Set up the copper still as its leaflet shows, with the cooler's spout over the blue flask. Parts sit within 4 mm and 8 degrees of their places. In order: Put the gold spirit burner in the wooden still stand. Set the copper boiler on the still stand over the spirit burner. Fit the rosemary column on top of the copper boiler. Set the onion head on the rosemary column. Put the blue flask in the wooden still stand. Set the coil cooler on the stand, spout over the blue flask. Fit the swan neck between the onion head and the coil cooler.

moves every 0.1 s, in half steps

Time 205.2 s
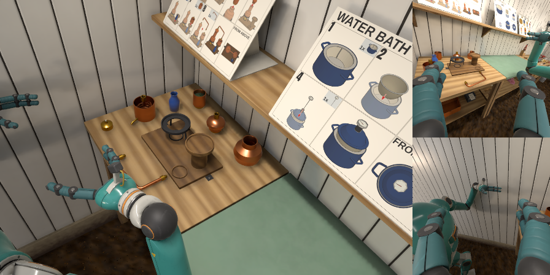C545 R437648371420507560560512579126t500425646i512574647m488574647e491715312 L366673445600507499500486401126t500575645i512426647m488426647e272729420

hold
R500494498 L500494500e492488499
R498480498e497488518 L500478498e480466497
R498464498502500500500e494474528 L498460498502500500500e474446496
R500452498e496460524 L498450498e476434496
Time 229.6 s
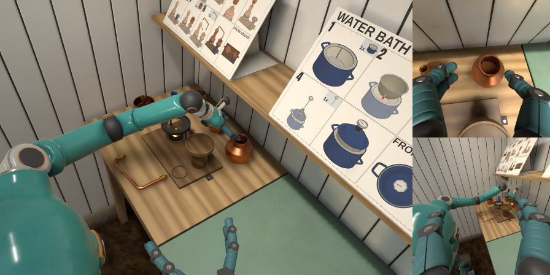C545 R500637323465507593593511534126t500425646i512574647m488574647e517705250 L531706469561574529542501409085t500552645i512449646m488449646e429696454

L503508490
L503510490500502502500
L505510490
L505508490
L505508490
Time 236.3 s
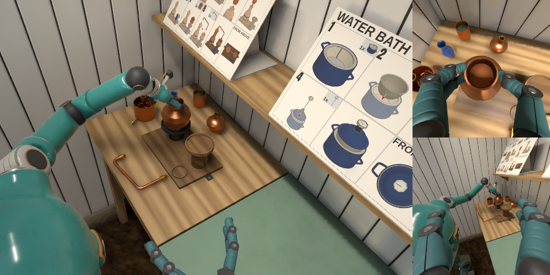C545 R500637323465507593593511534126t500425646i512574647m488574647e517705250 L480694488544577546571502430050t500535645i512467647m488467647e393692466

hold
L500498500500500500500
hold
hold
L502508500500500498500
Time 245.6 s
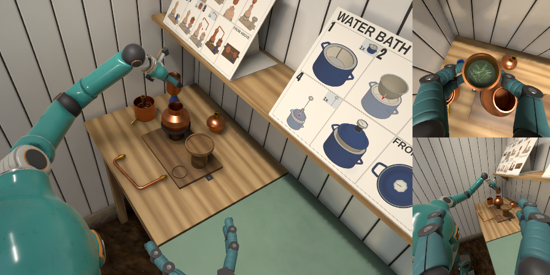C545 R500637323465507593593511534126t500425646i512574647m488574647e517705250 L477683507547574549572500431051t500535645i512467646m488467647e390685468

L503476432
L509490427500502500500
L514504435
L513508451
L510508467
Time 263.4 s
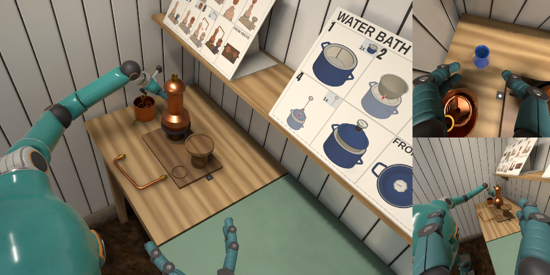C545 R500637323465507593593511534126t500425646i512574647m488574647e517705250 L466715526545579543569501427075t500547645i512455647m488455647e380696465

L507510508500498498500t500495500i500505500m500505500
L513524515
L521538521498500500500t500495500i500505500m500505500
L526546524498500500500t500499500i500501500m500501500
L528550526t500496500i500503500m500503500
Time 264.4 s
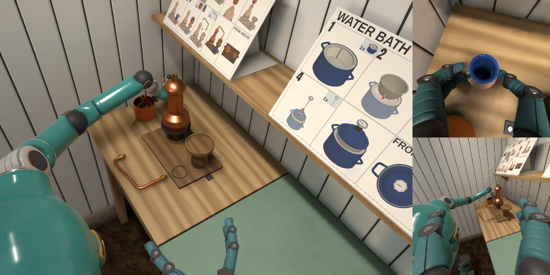C545 R500637323465507593593511534126t500425646i512574647m488574647e517705250 L475731534545579542569499428059t500538646i512462647m488462647e393701463

hold
Lt500496500i500504500m500504500
Lt500488500i500512500m500512500
Lt500488500i500512500m500512500
Lt500499500i500501500m500501500
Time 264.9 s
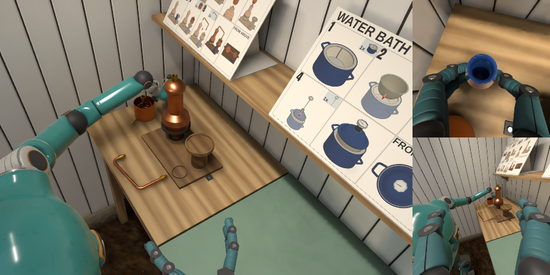C545 R500637323465507593593511534126t500425646i512574647m488574647e517705250 L475731534545579543569500428044t500531646i512471647m488469647e393701463

Lt500498499i500501499m500502499
Lt500492497i500504498m500506498
Lt500485496i500511497m500512497
Li500510498
hold
Lm500511498
hold
L500498500
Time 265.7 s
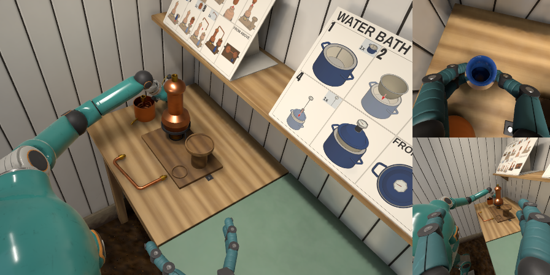C545 R500637323465507593593511534126t500425646i512574647m488574647e517705250 L475731534545579543569500428041t500529645i512472646m488470646e393701463

L500488500
L500476500
L498470498
L496468494500502498500
L487460485500504498500
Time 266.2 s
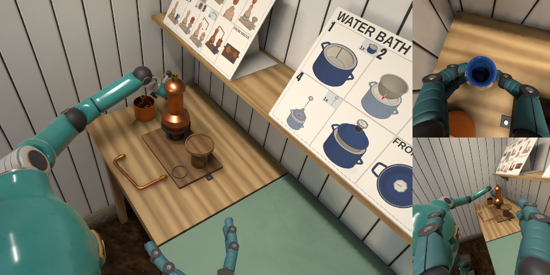C545 R500637323465507593593511534126t500425646i512574647m488574647e517705250 L475726534545579542569499428041t500529645i512472646m488470646e392699464

L478450473500508500500
L467440460500512500500
L458434447500514500500e436472504
L454434435498518500500
L453438427498520500500
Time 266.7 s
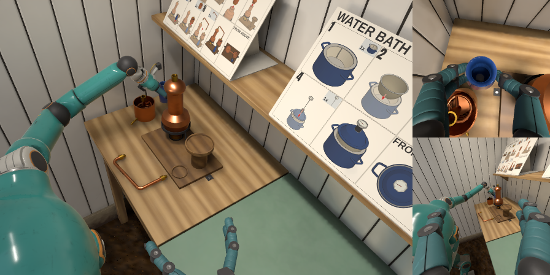C545 R500637323465506593593511534126t500425646i512574647m488574647e517705250 L465709522550578537560499420041t500529645i512472646m488470646e377693465

L456448419500520500500
L462456414500520500500
L468468418498520502500
L477480425498518502500
L488490439498514500500
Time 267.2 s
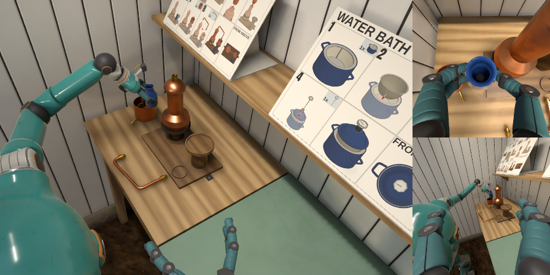C545 R500637323465507593593511534126t500425646i512574647m488574647e517705250 L456698499555578528545500411041t500529645i512472646m488470646e363691462

L493496454498510500500
L496500464500508500500
L500502466500508500500
L503506454498510500500
L508510437498512500500
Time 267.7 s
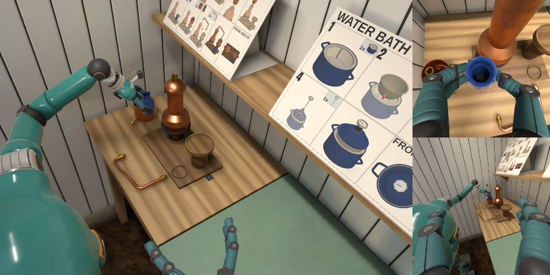C545 R500637323465507593593511534126t500425646i512574647m488574647e517705250 L455698487558578523537500407041t500529645i512472646m488470646e360694461

L517520423500514500500
L528530412500516500500
L540536411500516500500
L547540417500514500500
L555546420500512500500
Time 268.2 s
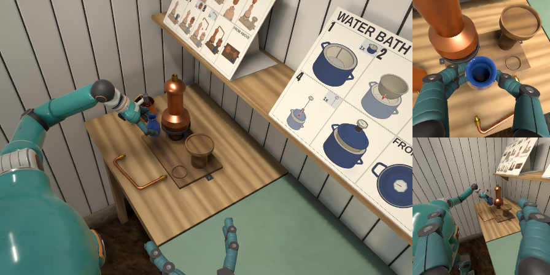C545 R500637323465507593593511534126t500425646i512574647m488574647e517705250 L463707464560578515524500403041t500529645i512472646m488470646e363698460

L559548426500510500500
L564548432500508500500
L564546438500506500500
L559540448498504500500
L549532457498504500500
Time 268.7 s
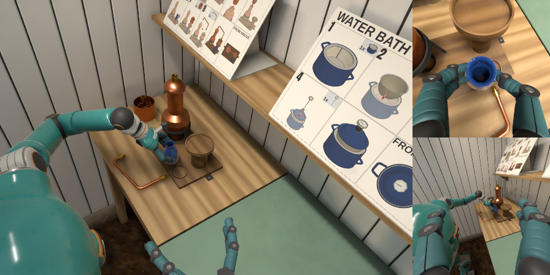C545 R500637323465507593593511534126t500425646i512574647m488574647e517705250 L480719446561579511518500402041t500529645i512472646m488470646e380705461

L536524470
L523514482
L511506491
hold
hold
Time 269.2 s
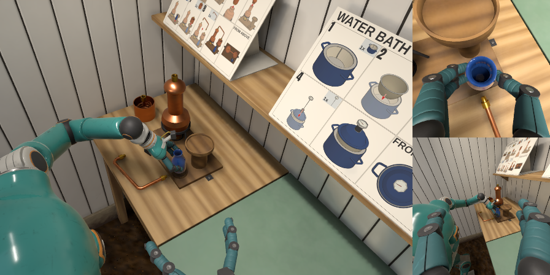C545 R500637323465507593593511534126t500425646i512574647m488574647e517705250 L485723441561579510517500401041t500529645i512472646m488470646e387708460

hold
hold
L502506500502500500500
L506514502504500500500
L506516502
L502514500
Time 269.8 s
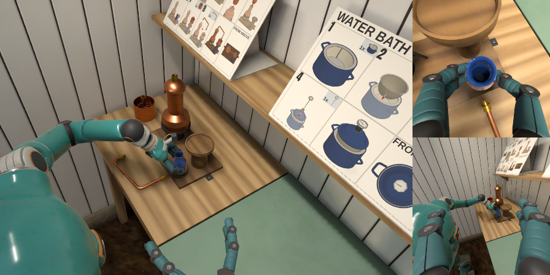C545 R500637323465507593593511534126t500425646i512574647m488574647e517705250 L486726441561578512517502401041t500529645i512472646m488470646e387710459

L500512500500500502500
L500510500
L500506500
hold
hold
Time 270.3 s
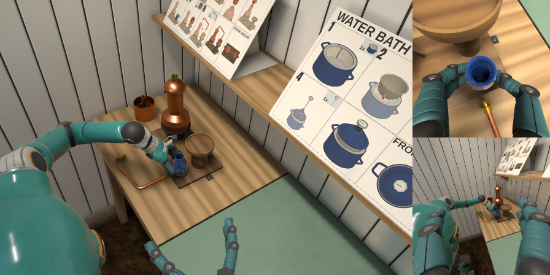C545 R500637323465507593593511534126t500425646i512574647m488574647e517705250 L486728441560579512517502401041t500529645i512472646m488470646e386710459

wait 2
Lt500494499i500504499m500506499
Lt500501500i500501500m500501500
Lt500501500i500498500m500498500
Lt500502500i500497500m500497500
Lt500503500i500496500m500496500
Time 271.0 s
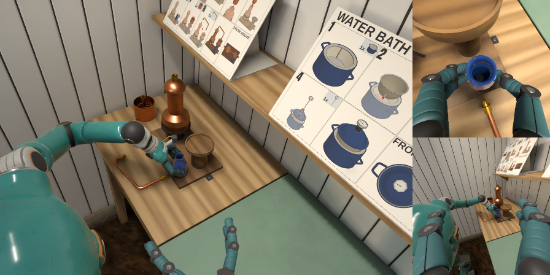C545 R500637323465507593593511534126t500425646i512574647m488574647e517705250 L486728441560579512517502401045t500531645i512470646m488468646e386710459

Lt500508500i500492500m500492500
Lt500508500m500494500
Li500494500
hold
Lm500499500
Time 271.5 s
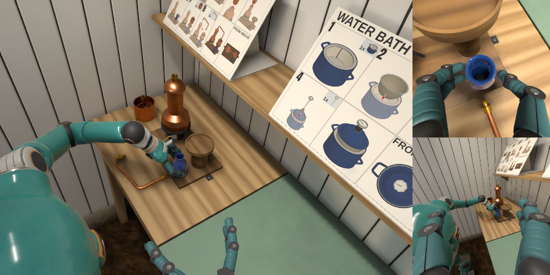C545 R500637323465507593593511534126t500425646i512574647m488574647e517705250 L486727441560579512517502401061t500540645i512461646m488462646e386710459

hold
hold
L492490499
L484478497
L478472495
L476470496
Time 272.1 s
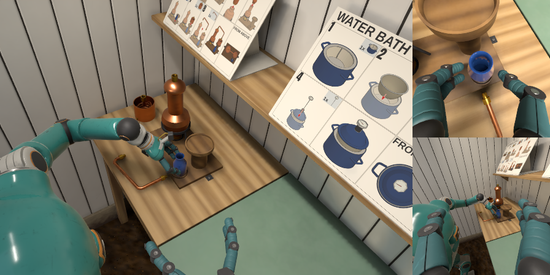C545 R500637323465507593593511534126t500425646i512574647m488574647e517705250 L483723441560579512517502401061t500540645i512461646m488461646e385708460

L480474497
L482480503
L477484514502498500500
L468484524502496502500t500504500i500496500m500496500
L457482541504492502500t500513500i500487500m500487500
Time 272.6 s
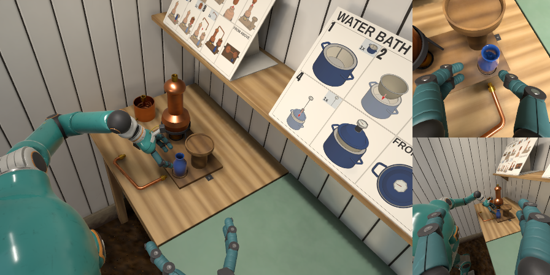C545 R500637323465507593593511534126t500425646i512574647m488574647e517705250 L475717445560579514519503402065t500542645i512460646m488460647e379704461

L448482556504490502500t500520500i500480500m500480500
L442482566504490502500t500525500i500476500m500477500
L439484574504490502500t500517500m500483500
L441486580504490502500
L443488582502490500500t500503500
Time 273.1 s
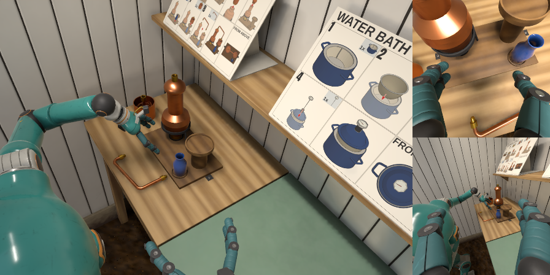C545 R500637323465506593593511534126t500425646i512574647m488574647e517705250 L460713465557579522528507404116t500567645i512434646m488434647e360698459

L443490584502488498500
L446492586504488498500m500499500
L448494586502488498500
L450494586502488496500
L452496589502488494500
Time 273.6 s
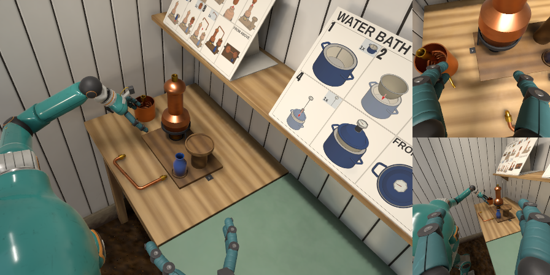C545 R500637323465506593593511534126t500425646i512574647m488574647e517705250 L445711489557577529538507408118t500568646i512434646m488433647e349701453

L454500589500486494500
L460508589499486492500
L466514584499486492500
L475520574499486492500
L484520559499488492500
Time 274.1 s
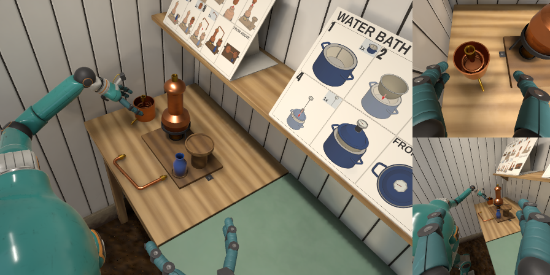C545 R500637323465507593593511534126t500425646i512574647m488574647e517705250 L436714511559573535550502413118t500568646i512434646m488433647e348704451

L491518541500492494500
L496514526500494498500
L499508512
hold
L500500500500500498500
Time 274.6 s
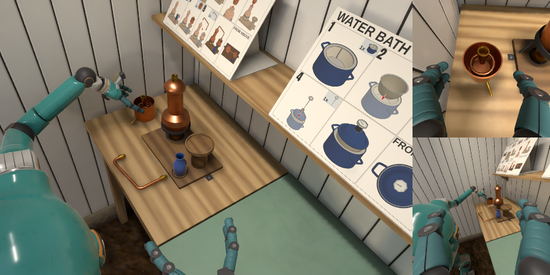C545 R500637323465507593593511534126t500425646i512574647m488574647e517705250 L436716516559572537552501415118t500568646i512434646m488433647e349706451

hold
L500500500500500500500
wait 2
L506506504t500494500i500506500m500504500
L513514507500498500500
L521524511m500504500
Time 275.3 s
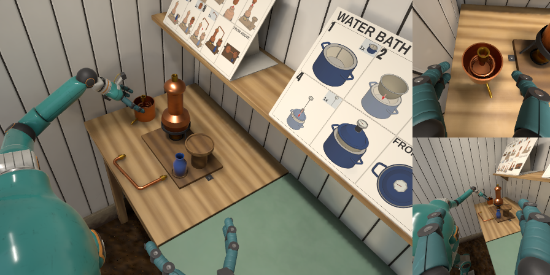C545 R500637323465507593593511534126t500425646i512574647m488574647e517705250 L437717517559572537553500415112t500565646i512437646m488435647e350706451

L527530512500498500500t500498500i500503500m500504500
L527530514500498500500t500499500m500504500
L523528514i500501500m500499500
L517522511t500497501i500504501m500503501
L511516507t500499500i500500501m500501500
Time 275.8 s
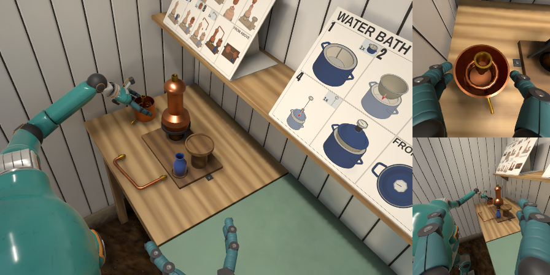C545 R500637323465507593593511534126t500425646i512574647m488574647e517705250 L443725520559572537554500416105t500562646i512441646m488439647e356709453

L506508504t500497500i500503500m500503500
Lt500493501i500505501m500505501
Lt500501500i500499500m500498500
Lt500499499i500502499m500502499
Lt500492499i500509499m500509499
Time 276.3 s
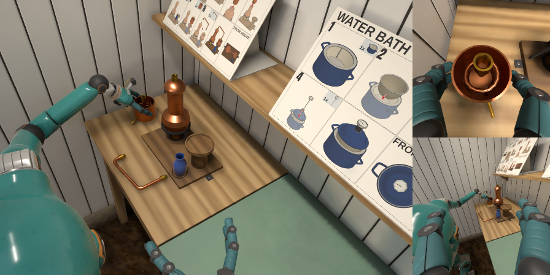C545 R500637323465507593593511534126t500425646i512574647m488574647e517705250 L444726521559572538554500416097t500558646i512445647m488443647e356709453

Lt500490499
Lt500490500i500505500m500511500
Lt500505500i500501500m500505500
Lt500500501i500505500m500503500
Lt500489500i500512500m500509500
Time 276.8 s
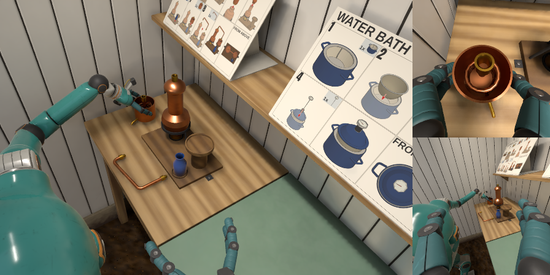C545 R500637323465507593593511534126t500425646i512574647m488574647e517705250 L444726521559572538554500416086t500554646i512451646m488451647e356709453

Lt500478499i500517499m500516499
Lt500477499i500517499m500517499
Lt500475498i500521499m500521499
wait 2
Li500520498m500519498
L500498500t500477498i500519498
L500488500
L500478498m500518499
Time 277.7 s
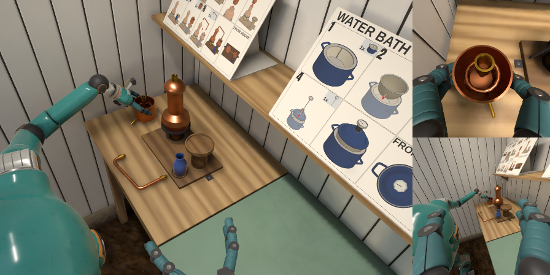C545 R500637323465507593593511534126t500425646i512574647m488574647e517705250 L444726521558572538554500416082t500552646i512453647m488453647e356709453

L500472494t500478499i500518499m500517499
L497472486t500479499i500517499m500516499
L498468470
L499460454500502500500
L500450438500504500500t500480499i500516499
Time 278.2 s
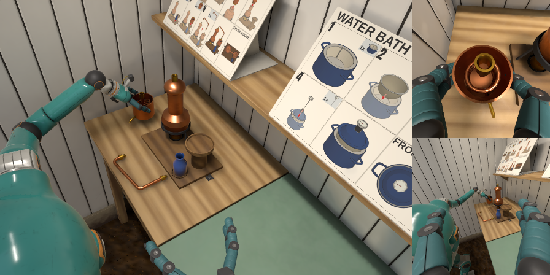C545 R500637323465507593593511534126t500425646i512574647m488574647e517705250 L444717515559572537553500415082t500553645i512453647m488453647e354706453

L501444424500506500500
L504440418500506500500m500515499
L510440413500506500500
L516440411500508500500
L522444412498510500500
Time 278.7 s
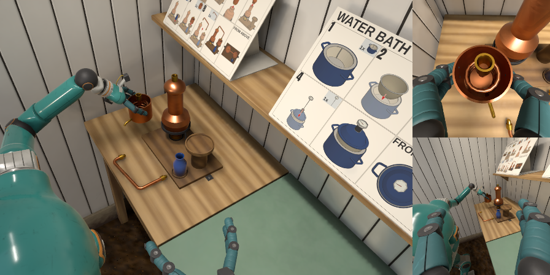C545 R500637323465507593593511534126t500425646i512574647m488574647e517705250 L445702492561571535549501413082t500553645i512453647m488453647e351702454

L533448418498510500500
L539454423498508500500
L538466437500508500500
L535474454500508500500
L528484468
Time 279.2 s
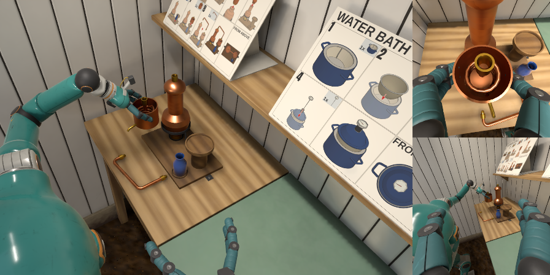C545 R500637323465507593593511534126t500425646i512574647m488574647e517705250 L455691473563572530542501409082t500553645i512453647m488453647e357692460

L523488478500504498500
L527490478500504498500
L538490471500506500500
L558492464500508500500
L574494461500510500500
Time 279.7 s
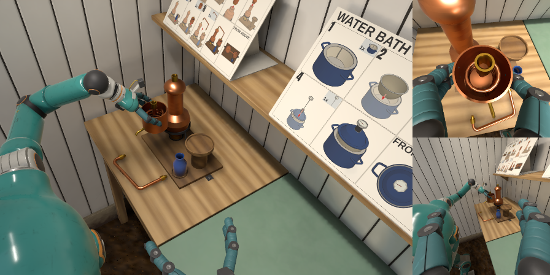C545 R500637323465507593593511534126t500425646i512574647m488574647e517705250 L465689465564572527538501407082t500553645i512453647m488453647e364684464

L588498460500512498500
L596504464500512498500
L600510467498512498500
L598512471500512498500
L585512478500510500500
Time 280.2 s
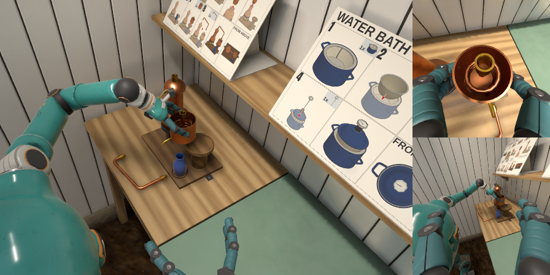C545 R500637323465507593593511534126t500425646i512574647m488574647e517705250 L490691456567572520528500404082t500553645i512453647m488453647e388682468

L569510483500508500500
L551506489500506498500
L532504494
L516502497500502500500
hold
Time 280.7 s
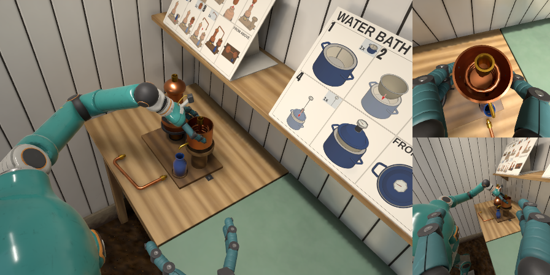C545 R500637323465507593593511534126t500425646i512574647m488574647e517705250 L502693453567572517524500403082t500553645i512453647m488453647e401686466

hold
hold
hold
L500508500500502498500
L500516502
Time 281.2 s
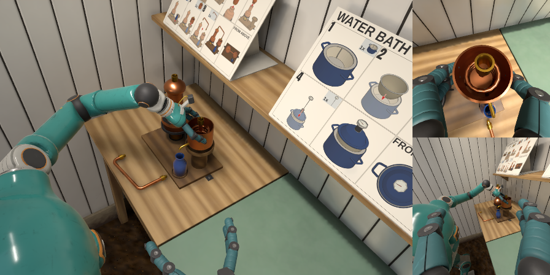C545 R500637323465507593593511534126t500425646i512574647m488574647e517705250 L503693453568572516523500403082t500553645i512453647m488453647e400686466

L500516502502502500500
L500514500
L500514498
L500512500
hold
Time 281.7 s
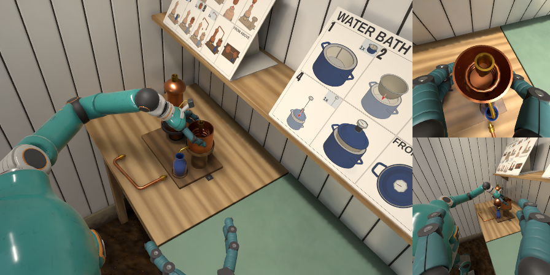C545 R500637323465507593593511534126t500425646i512574647m488574647e517705250 L503698453568571516522501402082t500553645i512453647m488453647e399689466

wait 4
L500502500t500483500i500514500m500513500
Lt500493503i500503502m500503502
Lt500508504i500493503m500493503
Lt500519501i500478501m500478501
Lt500521498i500475499m500476499
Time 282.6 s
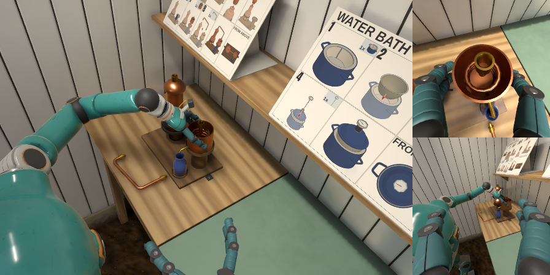C545 R500637323465507593593511534126t500425646i512574647m488574647e517705250 L503698453568571516522501402099t500561649i512445649m488444649e399689466

Lt500514497i500482497m500482497
Lt500505499i500492498
Lt500503499
hold
Lt500501499
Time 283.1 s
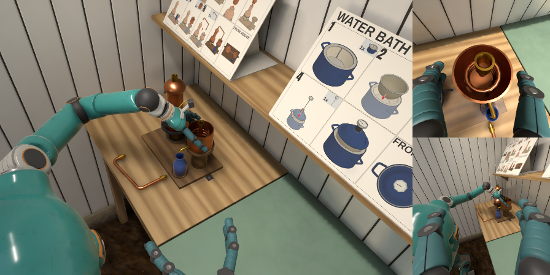C545 R500637323465507593593511534126t500425646i512574647m488574647e517705250 L503698453568571516522501402126t500575646i512426647m488426647e399689466

hold
hold
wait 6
Rt500508500i500492500m500492500 L490490497
Rt500512500i500488500m500488500 L480480495
Rt500511500i500489500m500489500 L474474496
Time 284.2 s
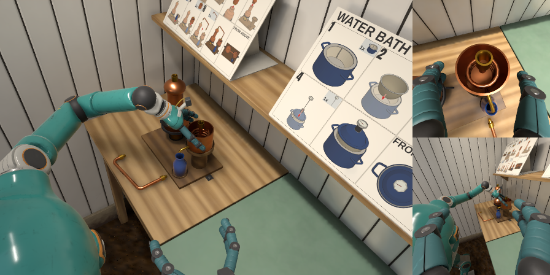C545 R500637323465507593593511534117t500432646i512566647m488566647e517705250 L501696453568571516522501402126t500575645i512426647m488426646e398687467

Rt500509499i500490499m500490499 L474472494
Rt500507500i500489500m500489500 L478478493500502500500
Rt500506500i500489500m500489500 L482486495500504502500
Rt500506500i500488500m500488500 L482496497500508506500
Rt500507500i500489497m500489497 L478502497503512510500
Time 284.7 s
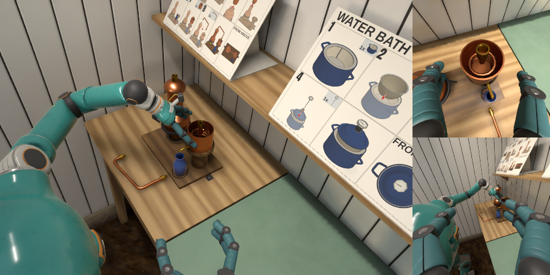C545 R500637323465507593593511534086t500445646i512548647m488548647e517705250 L494691451567573514518502402126t500575645i512426647m488426646e394684467

Rt500507500i500489493m500489493 L470510498505518514500
Rt500508499i500487486m500487486 L462516497507522518500t500495500i500504500m500505500
Rt500508498i500488487m500488487 L454522497507524520500t500487500i500512500m500512500
Rt500509494i500489491m500489491 L450528497507526522500t500488500m500512500
Rt500509490i500497496m500497496 L448534495508528524500t500490500i500510499m500511500
